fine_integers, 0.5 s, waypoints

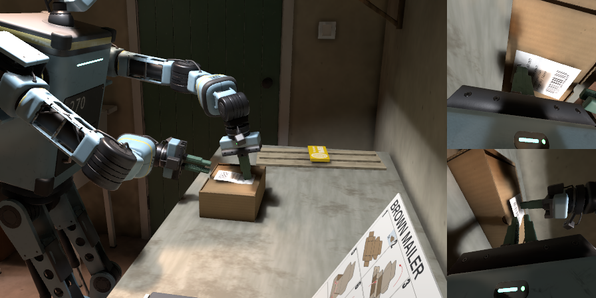R 466 -12 110, 98 4 -21, 21 -1 98, 12. L 588 -15 92, 20 1 -98, -98 5 -20, 0. Base. Camera 712 -1236 556, -15 94 -30, 99 16 0
46570,-1214,11001,13549,13944,11388,1200,58775,-1475,9166,-20588,21561,-1907,0,0,0,0

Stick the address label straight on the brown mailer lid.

46666,-9846,14665,15536,15808,9854,5731,55203,-1357,9061,-20613,21568,-1839,33,12,-21,3
